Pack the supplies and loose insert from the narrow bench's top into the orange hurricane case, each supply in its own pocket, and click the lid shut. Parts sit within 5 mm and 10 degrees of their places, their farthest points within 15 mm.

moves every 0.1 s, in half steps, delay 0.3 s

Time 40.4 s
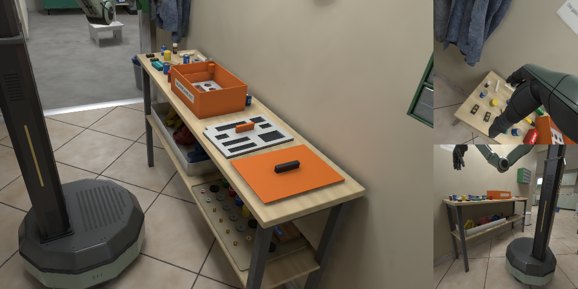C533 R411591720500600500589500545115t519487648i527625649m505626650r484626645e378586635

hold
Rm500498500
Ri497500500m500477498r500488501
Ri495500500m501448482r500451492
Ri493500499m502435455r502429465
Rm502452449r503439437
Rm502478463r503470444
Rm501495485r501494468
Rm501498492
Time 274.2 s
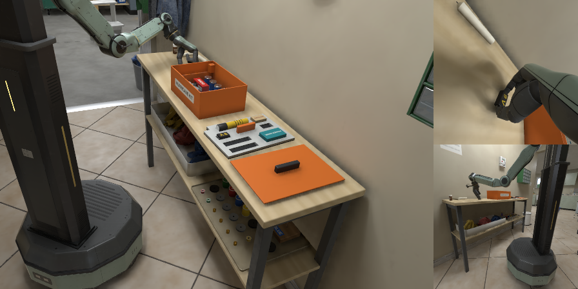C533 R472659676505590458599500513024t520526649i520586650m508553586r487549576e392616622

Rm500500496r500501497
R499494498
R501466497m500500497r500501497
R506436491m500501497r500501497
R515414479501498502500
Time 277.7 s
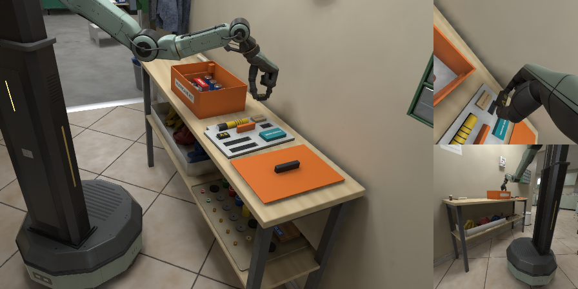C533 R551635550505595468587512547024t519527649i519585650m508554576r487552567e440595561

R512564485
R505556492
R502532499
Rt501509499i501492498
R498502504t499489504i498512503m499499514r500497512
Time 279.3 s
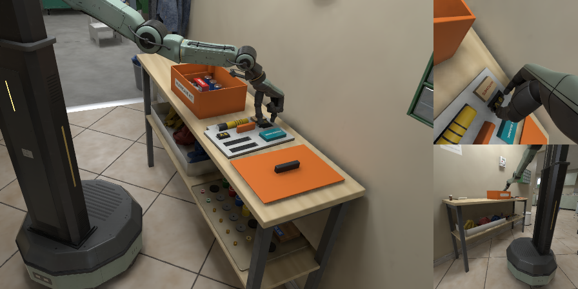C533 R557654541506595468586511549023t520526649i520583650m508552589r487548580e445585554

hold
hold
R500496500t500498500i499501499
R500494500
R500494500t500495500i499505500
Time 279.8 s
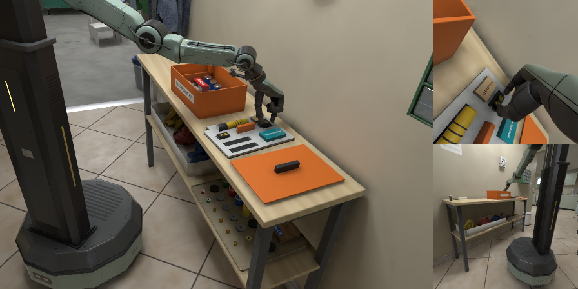C533 R557654541506595468586511549019t519530649i520583650m508552589r487548580e445585554

R497498499t500493500i500508500
R493498500506506494500t500492500i500509500
R487498499510514489500
R483500496510516486500
R484504498510514486500
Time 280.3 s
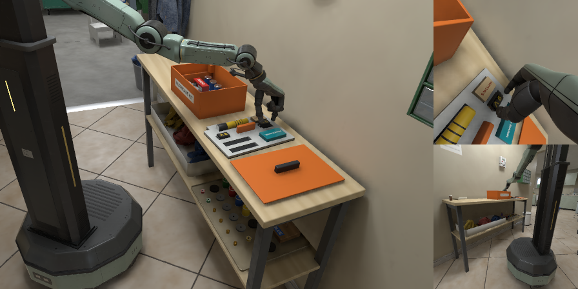C533 R557653541506595468586511549025t519525649i520587650m508552589r487548580e445585554

R490510499506508491500
R497512499
R500514500
R498516501t500499500
hold
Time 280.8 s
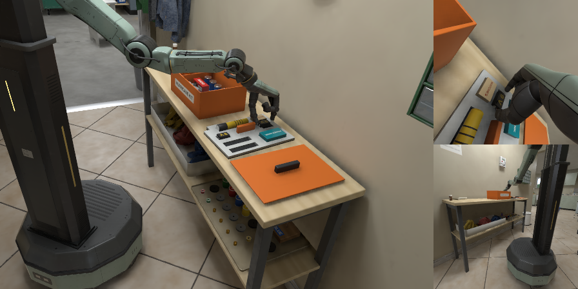C533 R553654541513596475592497539033t519520649i520593650m508552589r487548580e435599554

R500502500
Rt500503500i500499500
Rt500502500
Rt500506500i500495500m500500499r500500499
Rt501509499i501491499m500500496r500500496
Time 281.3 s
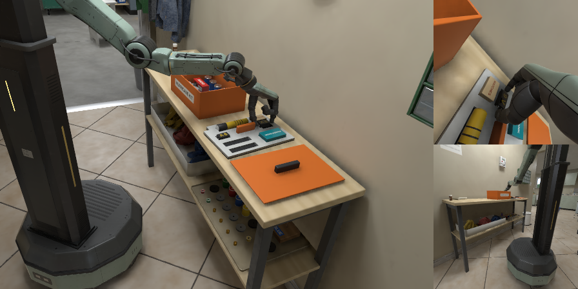C533 R553656541513596475592497539034t519519649i520593650m508552589r487548580e435599555

Rt500501500i500498500m500500501r500500501
Rt500498500r500500501
Rt500499500i499500500
Rt500505500i500495500m500501499r500500499
Rt501509499i501491499m500500496r500500496
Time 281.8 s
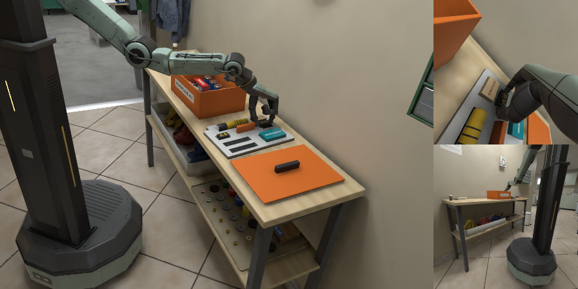C533 R553656541513596475592497539026t520525648i520588649m508552587r487548577e435599554

Rt500499500i500501500m500501500r500500501
Rt500502500i500498500m500500501r500500501
Rt500506499i500494499m500500499r500500499
Rt501510499i501490499m500500496r500500496
hold
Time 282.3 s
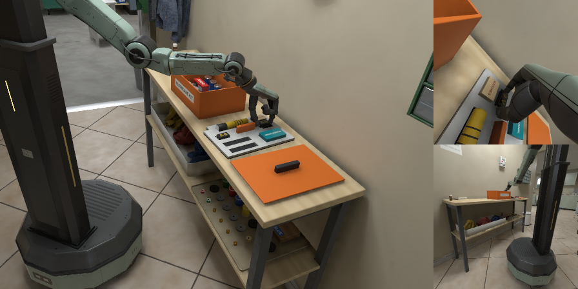C533 R553656541513596475592497539025t520525649i520588650m508552587r487548577e435599554

Rt501510498i501490498m500500496r500500497
Rt501510498m500500496r500500497
Rr500500497
Rm500500496r500501497
R500498500m500500496r500501497
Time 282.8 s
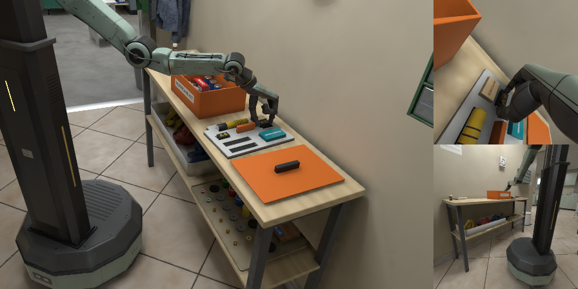C533 R553656541513596475592497539024t520526649i520587650m508553584r487548575e435599554

R503494501
R513494501500488500500m500501497r500501497
R523496502500478500500
R516498499502484499500
R504500500m500501499r500502499
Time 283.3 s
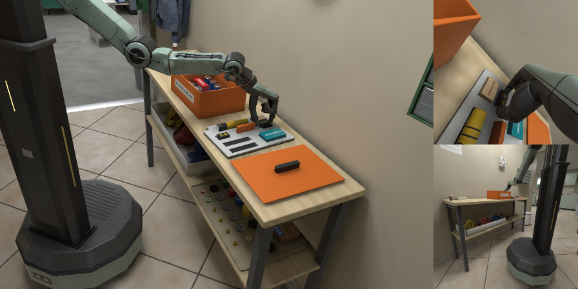C533 R554656541513596475592498539024t520527648i519586649m508553578r487549570e436599554

hold
hold
hold
hold
hold
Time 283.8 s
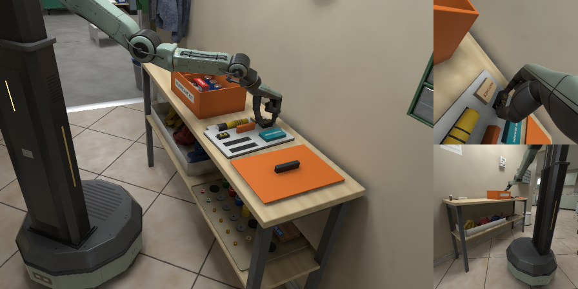C533 R557656541516596477587497549024t520527648i519586649m508554576r487552567e440593552

R499498498
R498498497
R498502497
R500504500
R500506500
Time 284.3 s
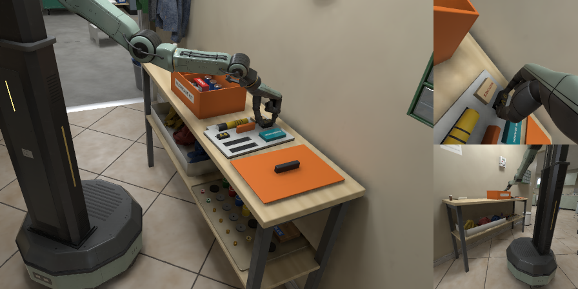C533 R557656541516596477587497549024t520527648i519586649m508554576r487552567e440593552

R500504500
R500502500
hold
hold
R498502501
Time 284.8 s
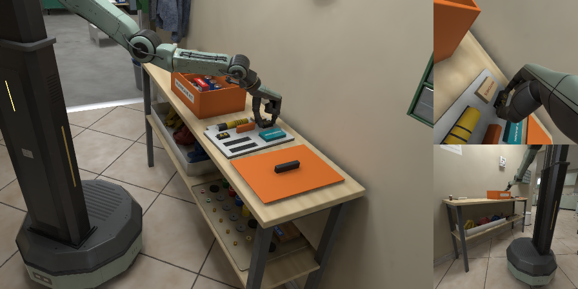C533 R557657540516596477587497549024t520527648i519586649m508554576r487552567e440593552

R498504501
R500506500
R500506500
hold
hold
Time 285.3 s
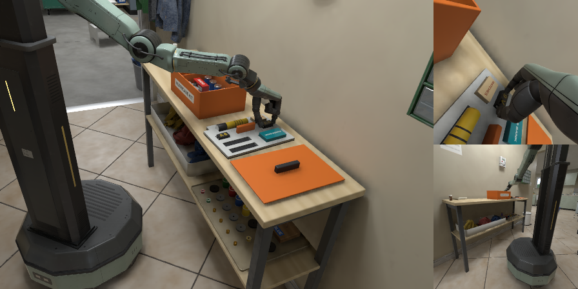C533 R557657540516596477587497549024t519527648i519586649m508554576r487552567e440593552

hold
R500500500
hold
hold
hold
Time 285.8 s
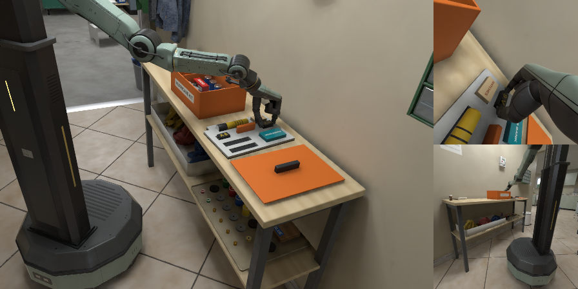C533 R557657540516596477587497549024t519527648i519586649m508554576r487552567e440593552

hold
R500502500t500505499i501495499
R500504500t500501500i500499500
R498504501t500499500i500501500
hold
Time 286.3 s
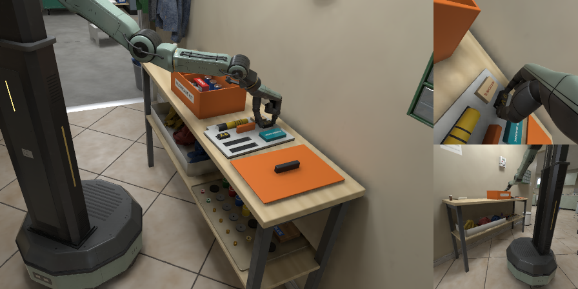C533 R557657540516596477587497549024t520527648i519586649m508554576r487552567e440593552

hold
Rt501499500i500501500
Rt501495500i500504500
Rt501494500i500505500
Ri500502500
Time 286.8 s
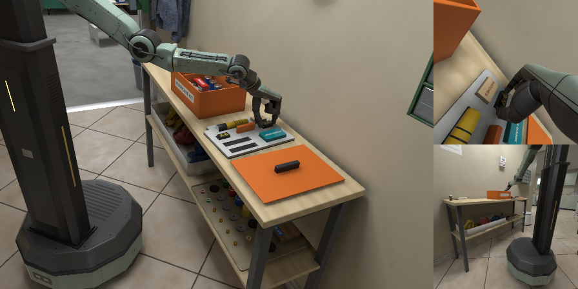C533 R557657541516596477587497549026t519525648i519588649m508554576r487552567e440593552

Rt502495500
R499498498
R499492498i500499500
R500488500m500500501r500499501
Rt499500500i500501500m500499506r500498506
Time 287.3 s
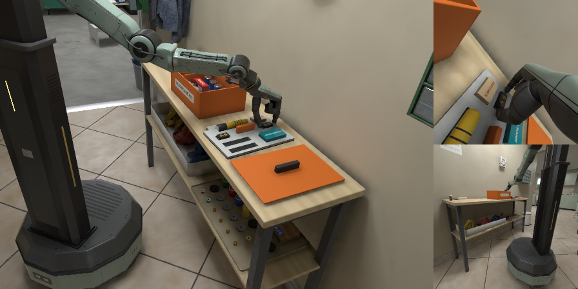C533 R557657541516596477587497549032t519521648i519592650m508554576r487552567e440593552

Rm500498509r500497508
Rt499501500m500498509r500497508
Rt500501501m500500507r500499506
Rm500500505r500500504
Rr500500503
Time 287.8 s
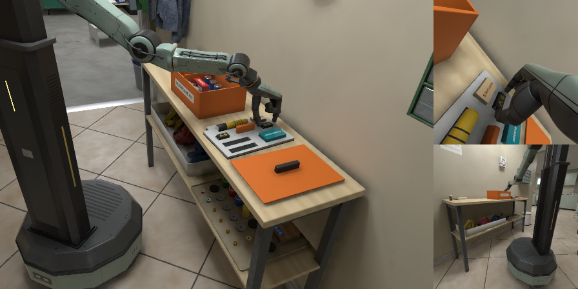C533 R557655541516596477587497549034t520519648i519592650m508553581r487550572e440593552

Rm500500502
hold
R498478501
R495442508
R489416519500498500500t500504500i500497501
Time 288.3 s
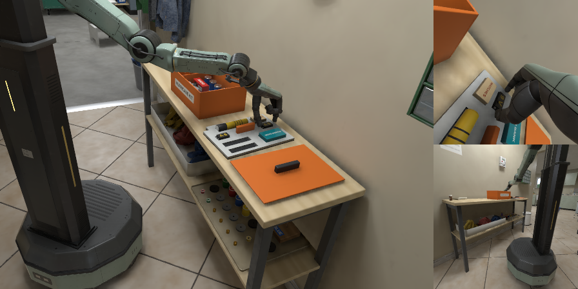C533 R557655541516596477587497549033t520520649i519592650m508552589r487548580e440593552

R480408535498496501500t500505500i500496501
R472416552498496501500i500495500
R465428568498494501500t500505500i500494500
R457446580498492501500t500502499i500496499
R451458586498490501500t500506499i501493499m500500498r500500498
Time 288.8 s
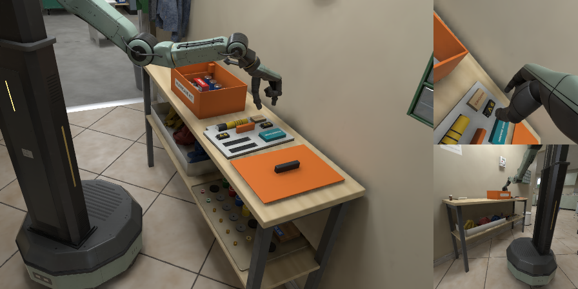C533 R554637546517596477586497550029t520523649i519590650m508553589r487548580e437597554

R448472593499490503500t500502500i500499500m500500501r500500501
R448482596499490503500t500502500i500497500m499500500r500501500
R448490596498488501500t499499500i499502500m500500501r500500501
R448496596500486500500
R448502596500486500500t500499500
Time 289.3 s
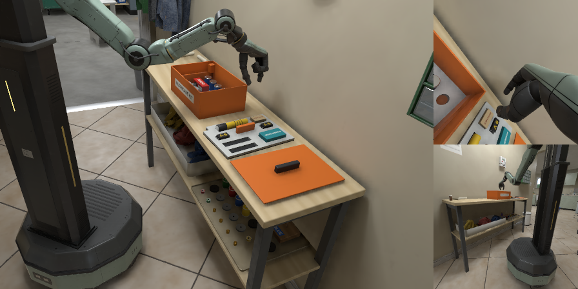C533 R542624570519595477582497557020t520528648i520584650m508552589r487548579e432605564

R448506596498486501500
R448506596498486501500
R448506596498486501500
R447506594498486501500
R449504595499486498500
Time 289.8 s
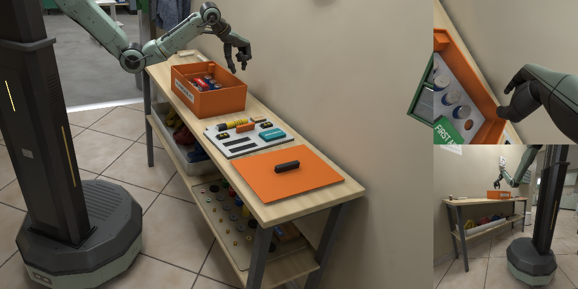C533 R527624596523595478574498567022t520528648i520585650m508552589r487548580e423613575

R449506595499484498500
R448506593499484498500
R448506593499484498500
R448506593500484500500
R448504593500484500500
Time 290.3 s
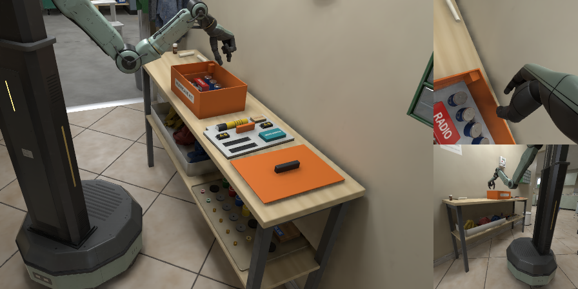C533 R514625623527594480563498577022t520528648i520585650m508552589r487548580e415618586

R448504593499484498500
R448506593499484498500
R448506596499484498500
R448506593499484498500
R448504593499484498500
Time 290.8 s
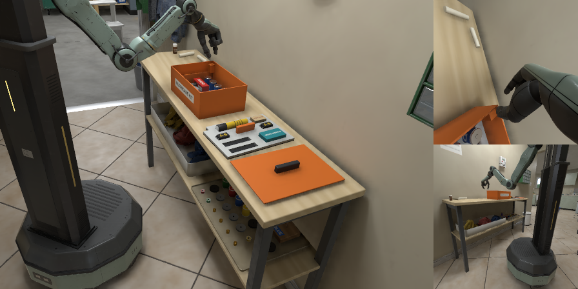C533 R500627650532593483551499586022t520528648i520585650m508552589r487548580e408620596

R448504593500484500500
R448506593500484500500
R448504593501486497500
R448504593501486497500
R448504593501486497500
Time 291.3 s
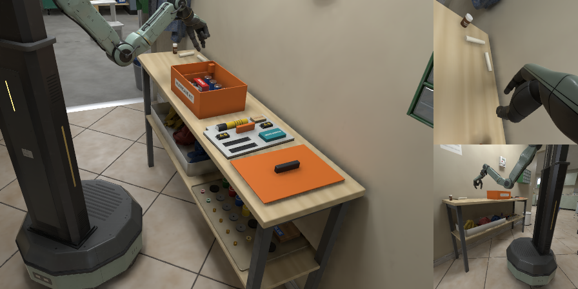C533 R485628676535593486537500593022t520528648i520585650m508552589r487548580e403619606

R448506593501486497500
R448506593502486499500
R448506593500486500500
R450506592499486498500
R448510593501488497500
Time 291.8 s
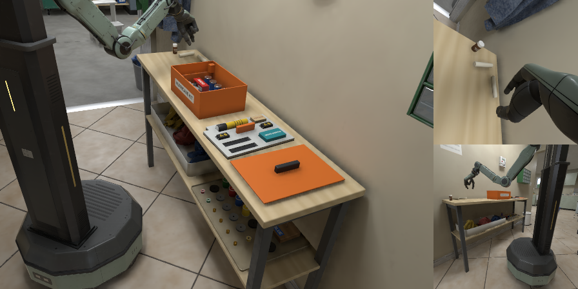C533 R471630703539592490525500597022t520528648i520585650m508552589r487548580e398615618

R448514593502488499500
R448514593502488499500
R452520591502490499500
R452528588502490499500
R460536574502492499500
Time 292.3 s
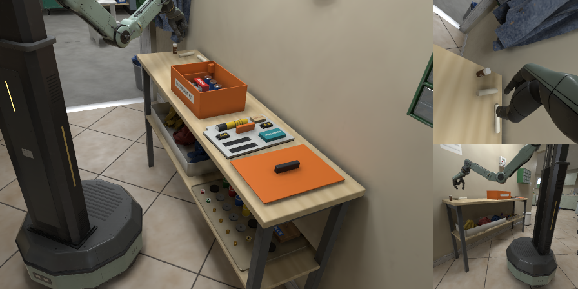C533 R458633730541591494513501599022t520528648i520585650m508552589r487548580e394608631

R473542551503494498500
R486534526
R495516508
hold
hold
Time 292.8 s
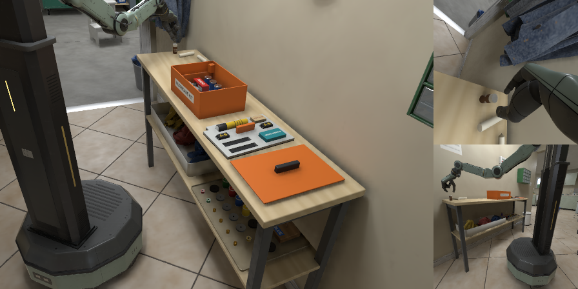C533 R447642749543590497506501600022t520528648i520585650m508552589r487548580e391598643

hold
hold
R500520500
R502538499498500501500t500501500
R502540499t500501500i500501500
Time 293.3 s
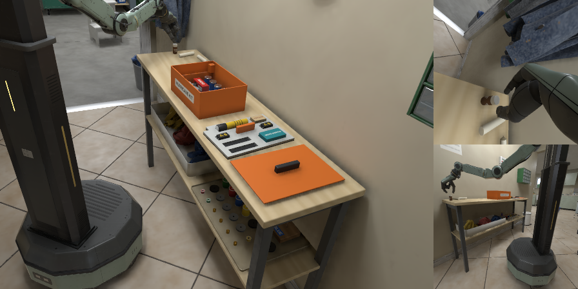C533 R447643750543590498506500600022t520528648i520585650m508552589r487548580e390598643

R501530502t500504500i500497500m500500499r500500499
R500516500t500501500i500500501m500500501r499500500
R499504498t500499500r500500501
Rt500504499i501496499m499500500r500500499
Rt499500500i500497499m499500500r501500500
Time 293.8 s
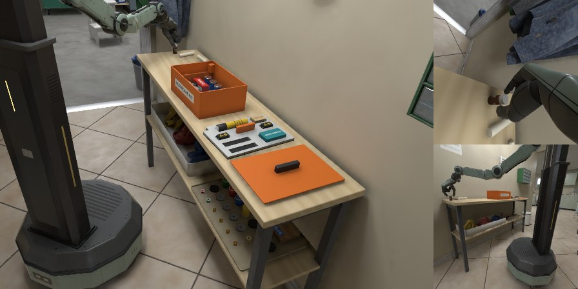C533 R447651750542591497506501600019t520530648i520584650m508552589r487548579e391598643

Rt500504501i501494500
Rt500505501i500494501r500500501
Rt500504500i500497500
Rt500505500i500495500
Rt500503499i500496499
Rt500507498i501491498m501500498r500500498
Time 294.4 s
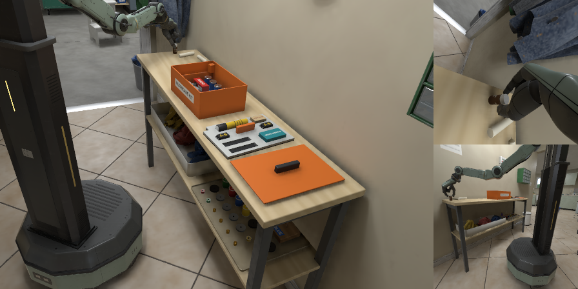C533 R447651750542591497506500600014t520533649i521580650m507552589r487548580e390598642

Rt501511497i502488497m501500496r500500496
Rt501512496i502487496
Rt501513497m500500496r500500496
Rm500500496r500500497
Rm500500496r500500497
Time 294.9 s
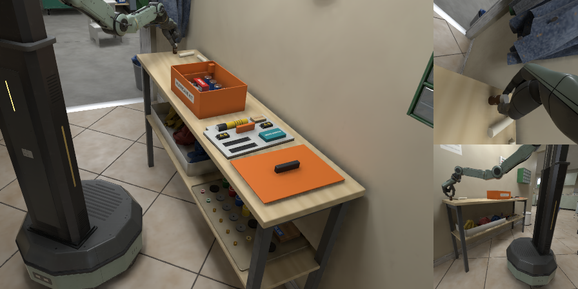C533 R447651750542591497506500600009t519536648i521576650m508552588r487548578e390598642

Rm500500496r500500497
R501494497
R507472481m500500496r500501497
R517450463500502500500
R527444439500504500500t502513497m500500497r500501497
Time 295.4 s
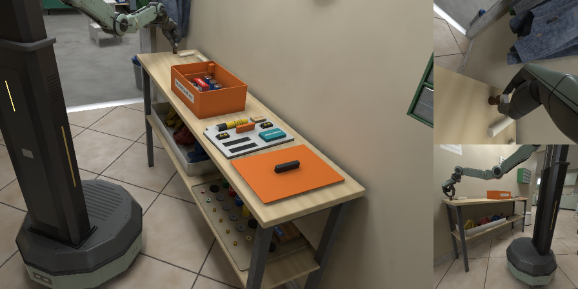C533 R447651750542591497506500600009t519536649i521575650m508552581r487548573e390598642

R536450419500504500500m500501498r500501498
R541460409498504501500
R543466405498506501500m500501499r500502499
R545470404498506501500
R544472402497506499500
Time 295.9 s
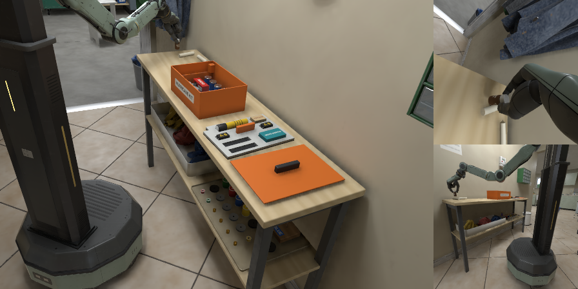C533 R452640737542591497508499600009t519536649i521575650m508553577r487550569e392606634

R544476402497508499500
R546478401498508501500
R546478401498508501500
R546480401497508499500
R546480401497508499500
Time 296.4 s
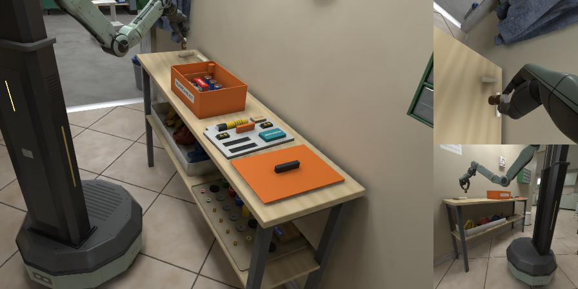C533 R464631710542591495513499599009t519536649i521575650m508554576r487552568e395615620

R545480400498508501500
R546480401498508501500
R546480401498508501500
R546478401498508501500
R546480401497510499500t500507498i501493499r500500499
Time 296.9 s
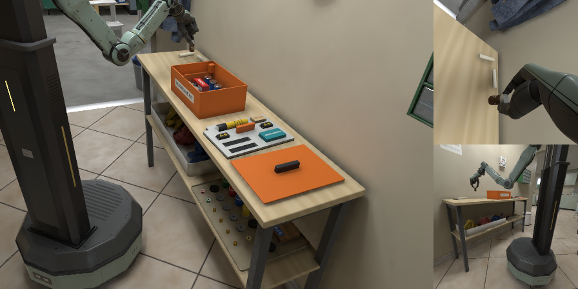C533 R476625683542591492520499598009t519536649i521575650m508554576r487552568e399620608

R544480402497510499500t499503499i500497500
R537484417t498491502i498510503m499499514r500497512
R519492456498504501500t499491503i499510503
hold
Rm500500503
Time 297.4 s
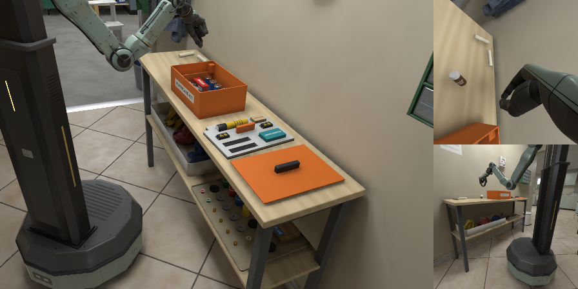C533 R488620656541591489527500596000t521548646i523564647m508554576r487552567e404621598

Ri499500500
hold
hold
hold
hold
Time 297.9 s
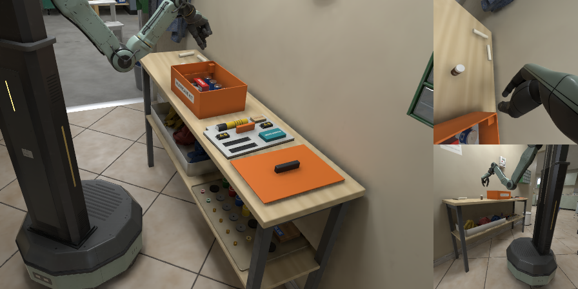C533 R490619650540591488529500596005t519538649i521574650m508552589r487549580e406621596

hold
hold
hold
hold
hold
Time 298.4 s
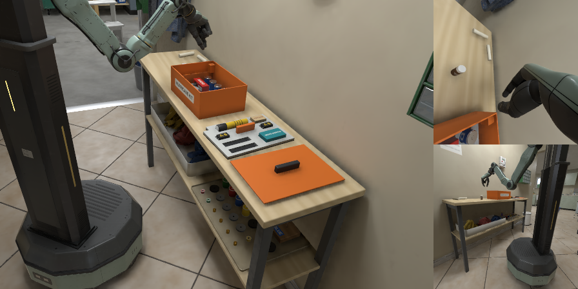C533 R490619650540591487529500596005t520538649i521574650m508552589r487549580e406621596

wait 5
R472516523500506500500i500501500
R441532545500510500500t500496500i500504500
R424540559500514500500t500493500i499507500
R423544562502518499500t500490500i499510500
R430558557500516500500
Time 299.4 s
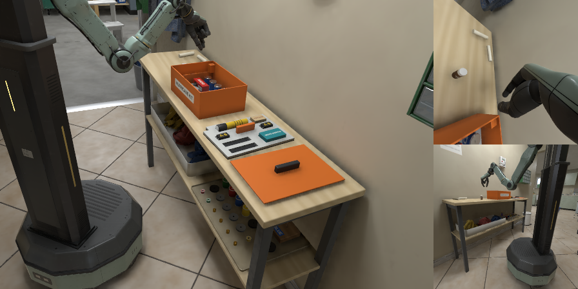C533 R486621653539591486532500595005t520538649i521574650m508552589r487549580e404622596

R439568549500512500500
R460568533500508500500
R479560516
R492534505
R498510501
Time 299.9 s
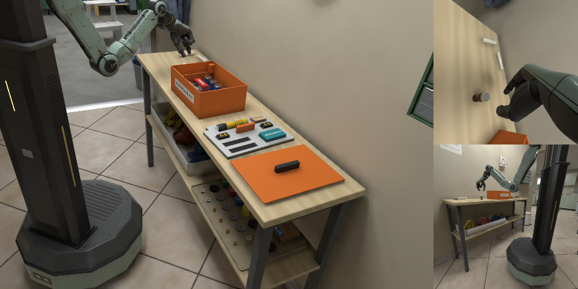C533 R468637668537591481545500589020t519528649i520584650m508552589r487549580e387628599

hold
hold
hold
R500520500
R500538500t500502500i500498500
R499538498
